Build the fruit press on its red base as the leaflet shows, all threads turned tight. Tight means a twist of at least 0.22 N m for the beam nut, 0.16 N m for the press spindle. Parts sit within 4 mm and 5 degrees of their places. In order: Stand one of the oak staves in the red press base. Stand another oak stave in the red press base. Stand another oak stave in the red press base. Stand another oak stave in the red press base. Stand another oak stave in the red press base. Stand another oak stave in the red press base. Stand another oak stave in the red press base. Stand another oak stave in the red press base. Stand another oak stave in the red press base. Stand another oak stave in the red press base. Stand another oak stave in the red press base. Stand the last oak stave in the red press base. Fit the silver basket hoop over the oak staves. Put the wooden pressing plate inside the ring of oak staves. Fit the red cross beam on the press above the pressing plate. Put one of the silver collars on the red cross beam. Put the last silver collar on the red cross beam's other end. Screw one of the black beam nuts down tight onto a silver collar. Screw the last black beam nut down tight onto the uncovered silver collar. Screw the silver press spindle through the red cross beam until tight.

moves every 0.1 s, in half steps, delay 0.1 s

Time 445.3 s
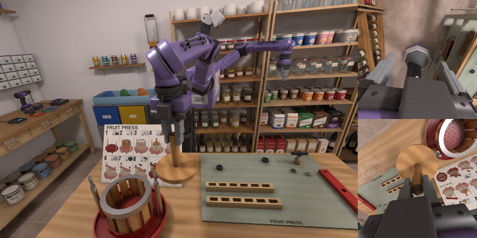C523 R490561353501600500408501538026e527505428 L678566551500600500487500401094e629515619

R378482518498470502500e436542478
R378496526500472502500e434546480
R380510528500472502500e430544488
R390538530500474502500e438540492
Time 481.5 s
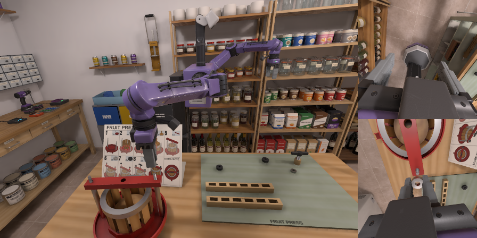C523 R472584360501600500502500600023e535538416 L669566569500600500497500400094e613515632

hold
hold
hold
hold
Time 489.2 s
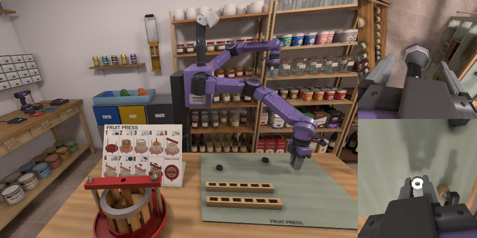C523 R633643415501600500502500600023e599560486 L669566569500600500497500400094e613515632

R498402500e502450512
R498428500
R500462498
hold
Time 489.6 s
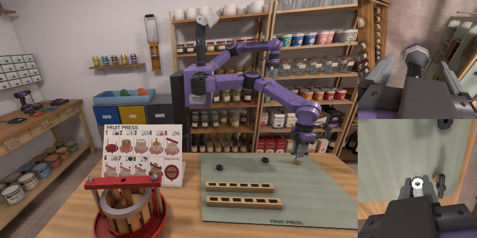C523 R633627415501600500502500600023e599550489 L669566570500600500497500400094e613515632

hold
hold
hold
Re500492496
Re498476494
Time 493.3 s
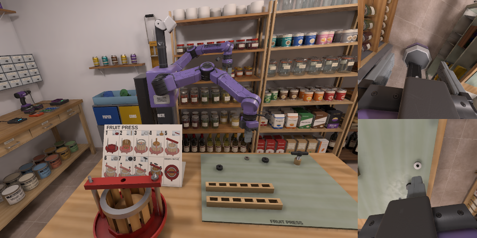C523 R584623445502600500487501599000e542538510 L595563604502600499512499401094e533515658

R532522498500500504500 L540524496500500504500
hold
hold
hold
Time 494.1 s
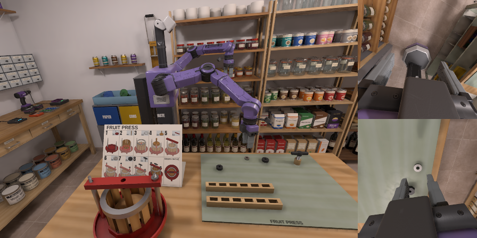C523 R585632445501600500487500599048e543539508 L599565603501600500512499401094e535515657

R488548504e502502480
Re500500492
hold
hold
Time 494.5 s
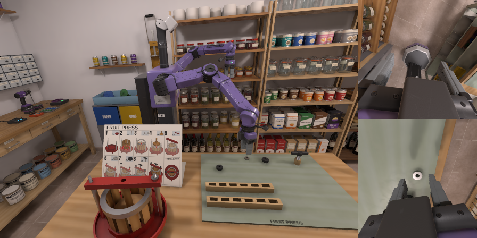C523 R584640445501600500487500599048e544540504 L600565603501600500512499401094e535515657

hold
hold
hold
R508504500500500502500
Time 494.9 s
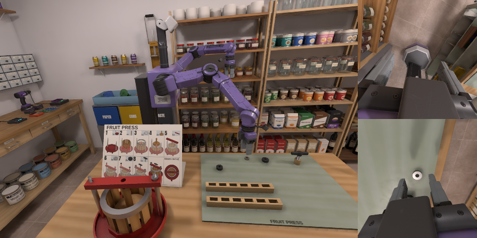C523 R584640446501600500487500599048e544540504 L601566603501600500512500401094e535515657

R516512500
R518530500498500502500
R510546498
R504556500
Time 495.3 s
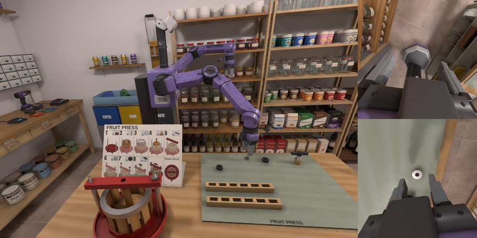C523 R587643446500600500487500599048e544542503 L600566603501600500512499401094e535515657

R498554500
R498538500500500500500
R498520500
hold
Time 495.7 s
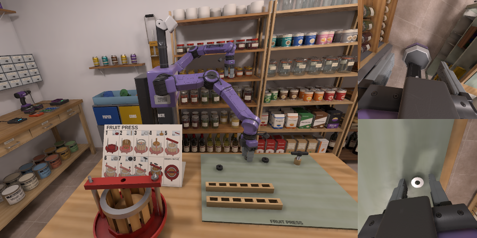C523 R587652445500600500487500599048e545549500 L600566603501600500512499401094e535515657

hold
hold
R500498500500500500460
R500500500500500500460
R500500500500500500460
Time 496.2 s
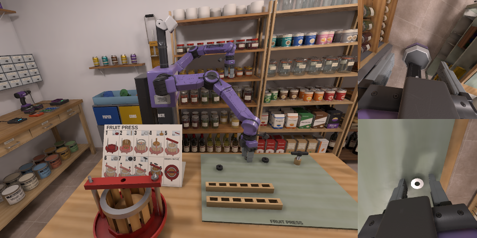C523 R587653446500600500487500599048e545549500 L600566603501600500512499401094e535515657

R500500500500500500477
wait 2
R498486498
R490460496
R468440484e496454512
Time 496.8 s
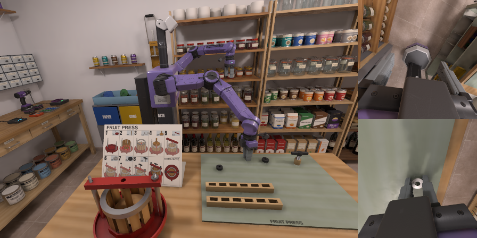C523 R587652445500600500487500599023e545549500 L600566603501600500512500401094e535515657

R434434470e492442512
R406442456e490442504
R392450450e490446492
R388456446e490454484
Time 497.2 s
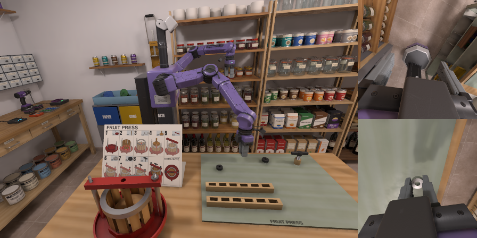C523 R577641441500600499487501599023e544539502 L600566603501600500512499401094e535515657

R388458446e488456476
R388458446e488462470
R388458448500500500500e486462466
R388458448e486468462
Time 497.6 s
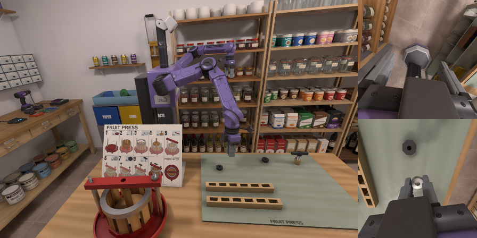C523 R556633430500600499487501599023e541530498 L600566603501600500512500401094e535515657

R388460448e486470458
R388460446e484474452
R390460446e482476448
R390460448e480478448
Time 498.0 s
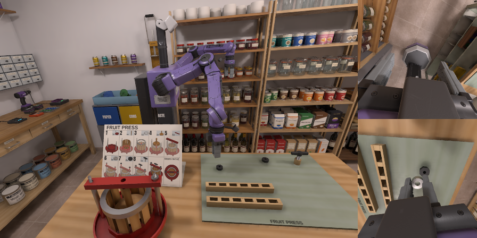C523 R535625420501600499486501599023e539524490 L600565603501600500512499401094e535515657

R390458448e478480446
R388458448e474482440
R388458448e470484436
R390460448e466488434
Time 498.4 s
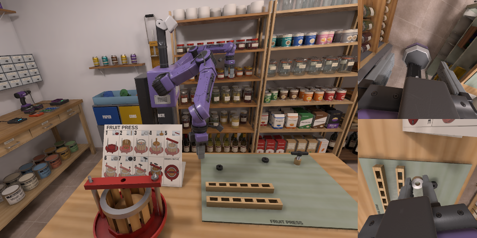C523 R515617410501600500486501599023e534519480 L600566603501600500512499401094e535515657

R390460448e464490434
R390460448500500500500e460492434
R390458446e454494432
R390458448e448496432
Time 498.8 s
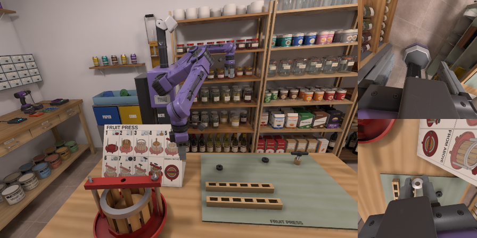C523 R494610400501600500487500599023e528517467 L600566603501600500512499401094e535515657

R390458448e444496434
R390460448e440498434
R390460448e434502436
R388460448e430504440 L500500500
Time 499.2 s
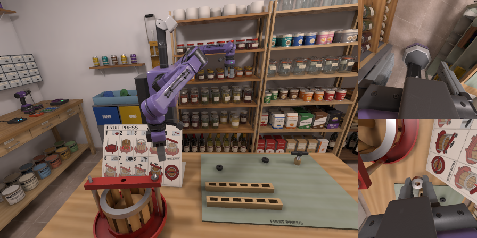C523 R473602390501600500487500599023e517516454 L600566603501600500512499401094e535515657

R390458448e424506442
R390458448e418508444
R390458448e414512448
R390460448e408518452
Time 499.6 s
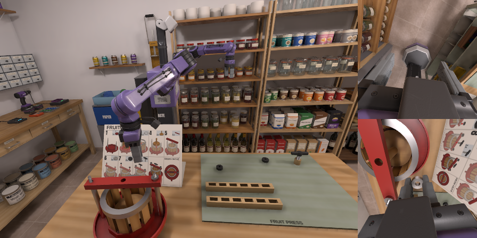C523 R453594380501600500487500599023e503517443 L600566603501600500512499401094e535515657

R390458446e400522456
R390458446e392528460
R388458446e382538466
R396470452e386554470
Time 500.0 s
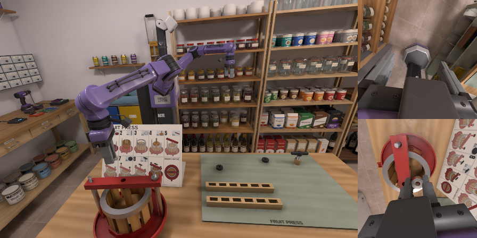C523 R432586370501600501487500599023e484521434 L600566603501600500512499401094e535515657

R414488460e398562478
R444502472
hold
hold
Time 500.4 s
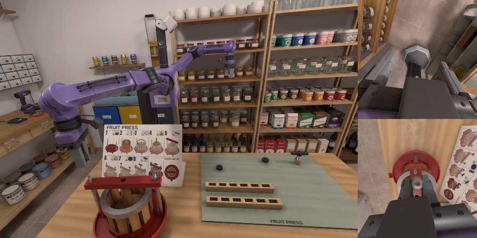C523 R415583362501600501486499599023e464531430 L600565603501600500512499401094e535515657

hold
hold
hold
hold
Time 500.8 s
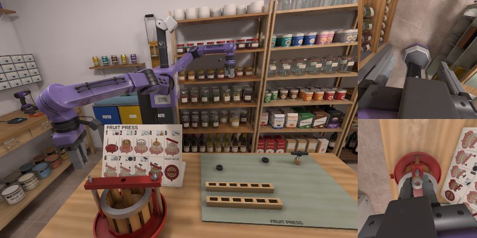C523 R415583361501600500486500599023e463532430 L600566603501600500512499401094e535515657

R506504496
R516512496
R514530498e520522490
R508548500502500500500e518538488
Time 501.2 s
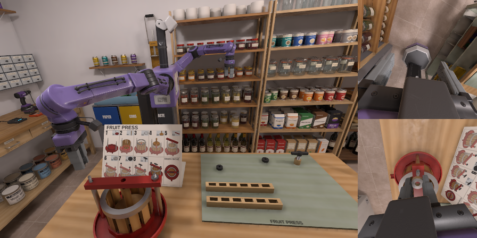C523 R416584361501600500487500599023e464532429 L600565603501600500512500401094e535515657

R500554500e510540490
R498548500e508530494
R498538500
R500532502
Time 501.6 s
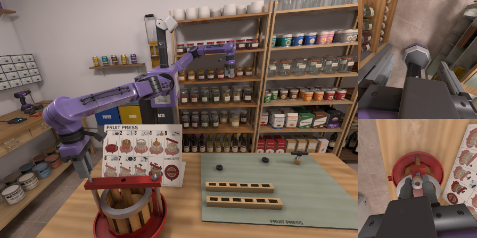C523 R417593361501600501486499599023e467538427 L600566602501600500512500401094e535515657

R502532502
R500544502
R498540496
R496518496
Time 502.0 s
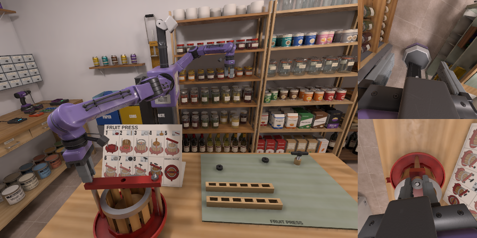C523 R417598361501600500487500599023e468540427 L600566604501600499512499401094e535515657

hold
hold
hold
R498500498500500502518
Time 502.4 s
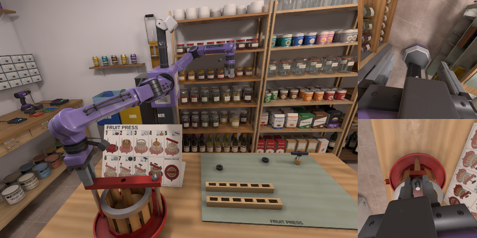C523 R417600361501600500487500599023e467541427 L600566603501600499512499401094e535515657

hold
R498500498
hold
R500494500
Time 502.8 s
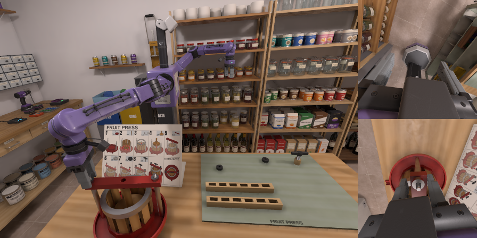C523 R417601361500600501487499599041e468540427 L600565602501600500512500401094e535515657

R500470500
R502446502500496500500
R512432508500484500500
R528436516500470500500
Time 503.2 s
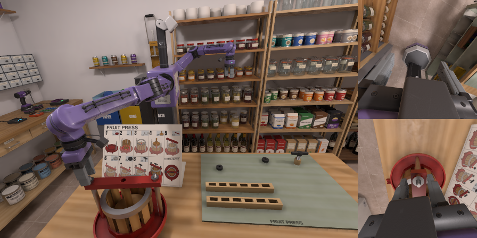C523 R417596361500600500486500599041e468539427 L600566602501600500512500401094e535515657

R548458526500460500500
R566484532500458500503e586464514
R582510540500458500500e600472518
R590526544502458500500e606478526
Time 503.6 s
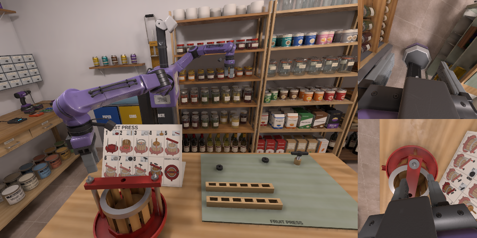C523 R424587365500600500465500593044e478531429 L600565603501600500512500401094e535515657

R598538550502456500500e604482532
R600544552502456500500e602488538
R600546554502456500500e596494542
R602546554502458498500e590498546
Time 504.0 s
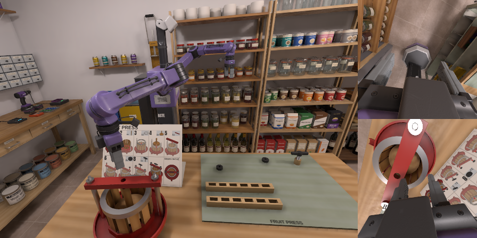C523 R442593373500600499440500580044e498528435 L600566603501600500512500401094e535515657

R602546554502458498500e584500550
R600546552502458500503e580502556
R600546552502456500500e576506558
R600544552500458500500
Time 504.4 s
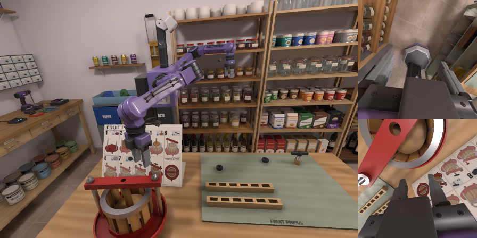C523 R460602383500600500421500561047e514527445 L600566603501600500512500401094e535515657

R600544552500458498500
R600544552502458500500e560508566
R600544552502458500500e556512568
R600544552502458500500e552514570
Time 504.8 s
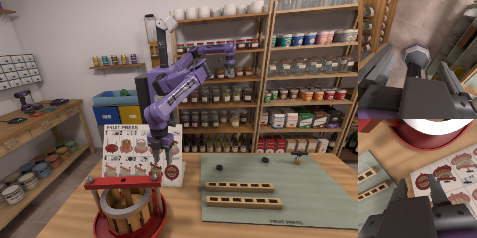C523 R479610393500600500407500536047e527529457 L600566603501600500512500401094e535515657

R600544552500458498500e544512570
R600544552500458498503e540512572
R598544552500458500500e534514570
R598544552500458500500e530516570
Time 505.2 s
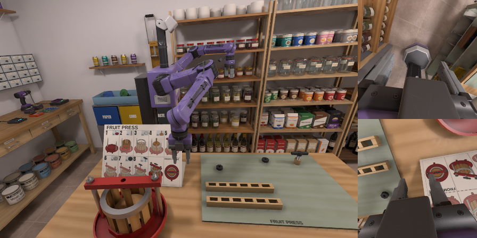C523 R498619403500600500400500510050e536531471 L600566603501600500512500401094e535515657

R598544552500458500500e526518568
R600544550500458498500e522520564
R600544550502458498500e520520566
R600544552502458500500
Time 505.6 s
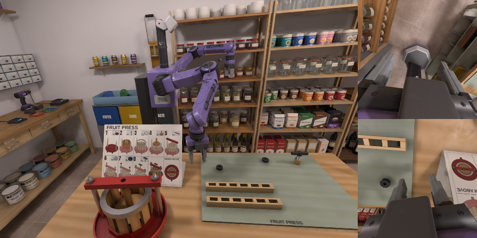C523 R516627413500600499402500482050e541535484 L600565603501600500512500401094e535515657

R600544552500458500500
R598544550500458498500e510526556
R582544542500464498500e508530544
R564542534500472498500e504524526
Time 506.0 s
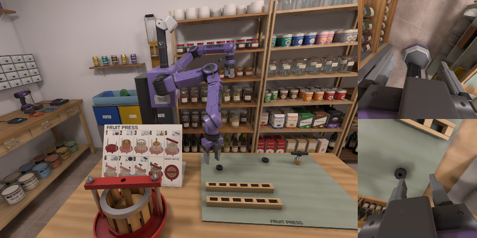C523 R535636423500600500410500456050e544539495 L600566603501600500512500401094e535515657

R536528518500484500500e502514512
R516512508e500504504
Re500500500
hold
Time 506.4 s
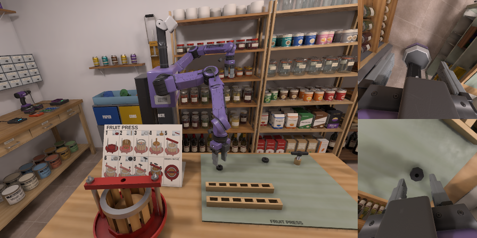C523 R544641427500600500417500444050e544543499 L600566603501600500512500401094e535515657

hold
R498520500500496500500
R500540500500492500500
R500554500502492500500e504538490
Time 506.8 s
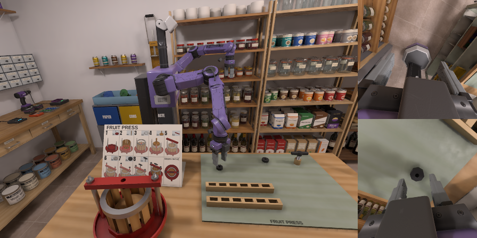C523 R544642427500600500417500444050e544543499 L600566603501600500512499401094e535515657

R500552500
R498538500500498498500
R500522500
hold
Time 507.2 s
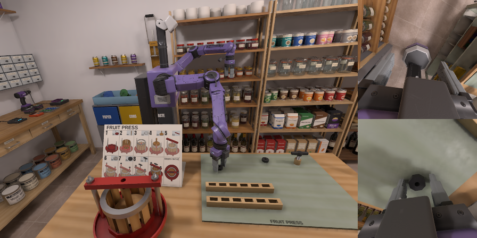C523 R544652427500600501419500441050e545549496 L600566602501600500512500401094e535515657

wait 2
R500500500500500500460
R500500500500500500460
R500500500500500500460
hold
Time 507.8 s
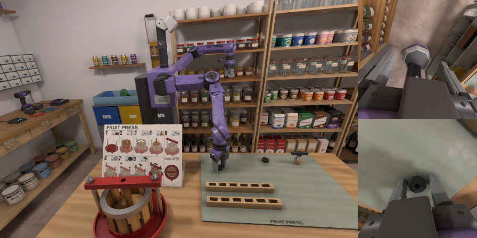C523 R544653427501600500419501441050e545550496 L600566603501600500512500401094e535515657

hold
R498498500500500500468
hold
hold
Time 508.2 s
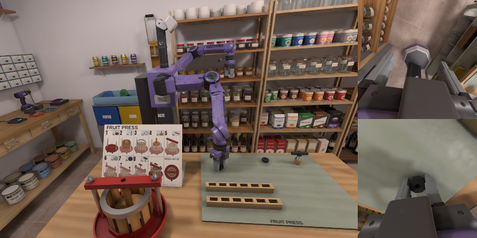C523 R544653427501600500419501441033e545550496 L600566603501600500512500401094e535515657

R500484500500498500500
R500458498500496500500
R490430488500486500500e498464510
R472412472500472502500
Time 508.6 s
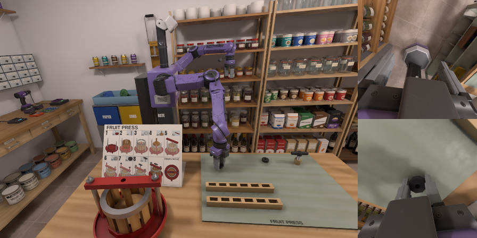C523 R544648427501600500421501439033e545547497 L600566603501600500512500401094e535515657

R454412450500462500500
R438424432500460500500
R426440420500460500500e490484436
R418450418500462502500e488496430
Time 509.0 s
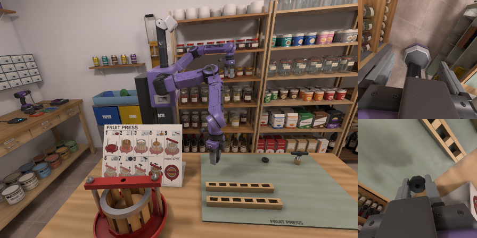C523 R535632417501600500437501422033e544540493 L600566603501600499512499401094e535515657

R412456422500462502500e484496426
R408456430500462500500e480492426
R402454436500462500500e476492428
R398454442498464500500e474492434
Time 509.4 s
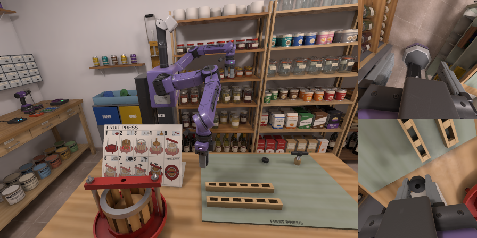C523 R518624403501600501459501409033e541538479 L600566603501600500512499401094e535515657

R396454446498464500500e470492434
R396456448498464500500e466492434
R394456450500462502500e460494430
R392456454500462502500e456494432
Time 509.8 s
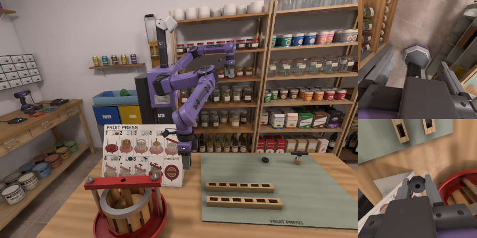C523 R499615392501600500481501402033e535537466 L600566603501600500512499401094e535515657

R390454456500464500500e452494434
R390454458498464500500e446494434
R390454460498464500500e440494436
R390456460500464500500e436494440
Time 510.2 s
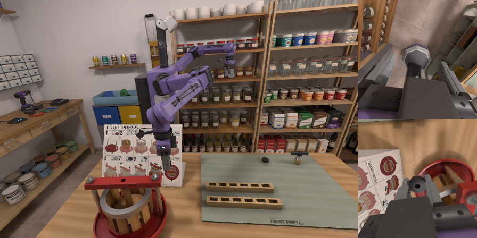C523 R479607384501600501506501400033e526535453 L600566603501600500512499401094e535515657

R390456460500464500500e430494442
R390456460498464500500e424498442
R390456460498464500500
R390456462498464500500
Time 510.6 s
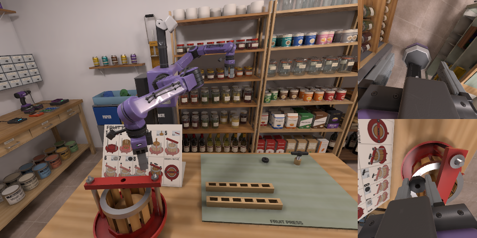C523 R458598376501600501529501404033e513534441 L600566603501600500512499401094e535515657

R390454462498464502500
R388454460498464502500
R388454460498464500500e390514464
R388456460498464500500
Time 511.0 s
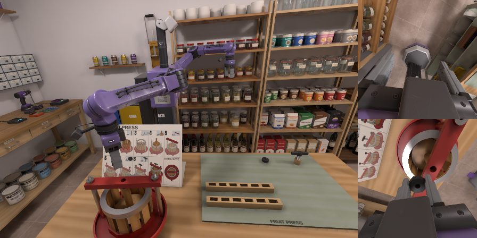C523 R437589368500600501551501414033e495534432 L600566603501600500512499401094e535515657

R398466464498466500500
R414482468498472500500
R442498478498480500500
R472504488
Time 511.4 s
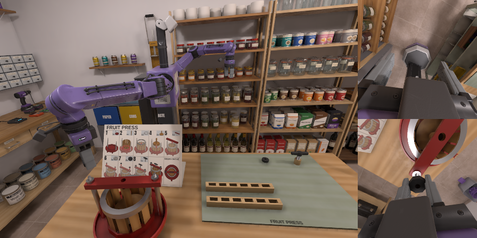C523 R419584362500600501568500426033e472538427 L600565603501600500512499401094e535515657

R492500494498496502500
hold
R502498500
hold
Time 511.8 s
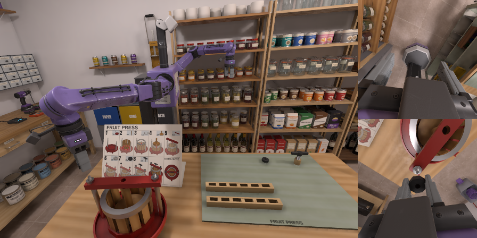C523 R417585361500600500570501429033e467541427 L600566603501600500512500401094e535515657

hold
hold
hold
R502518502
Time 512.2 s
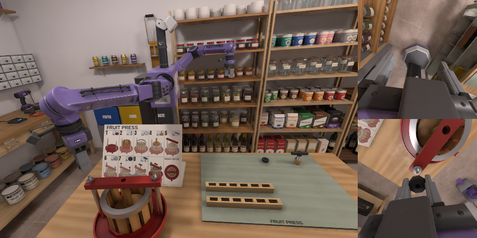C523 R417585361500600500570500429033e468540427 L600565603501600500512500401094e535515657

R502538502500500498500
R500548502
R500544500
R500534500
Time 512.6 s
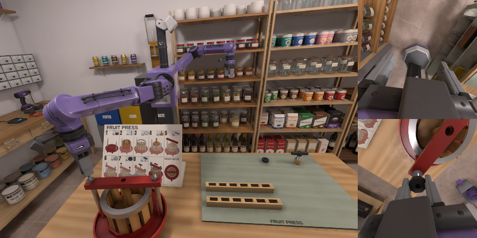C523 R417591361501600500570500429033e468542427 L600566603501600500512500401094e535515657

R500524500
R500518502
R500518500
R500512500
